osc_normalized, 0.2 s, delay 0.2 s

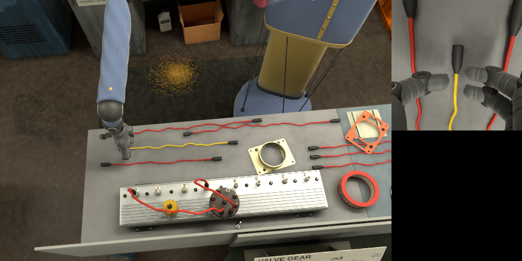R 828 -587 31, -1 0 -100, -91 -41 1, 19, tips 0 -22 159, 15 20 161, -15 21 160. Base. Camera 1197 -87 1350, -38 -17 -91, -35 94 -3

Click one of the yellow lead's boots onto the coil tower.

[0.007, -0.028, -0.057, 0.000, 0.000, 0.000, 0.88, 0.000, -0.006, 0.001, 0.000, 0.000, 0.000, 0.000, -0.017, 0.000, 0.000, 0.000, 0.000]
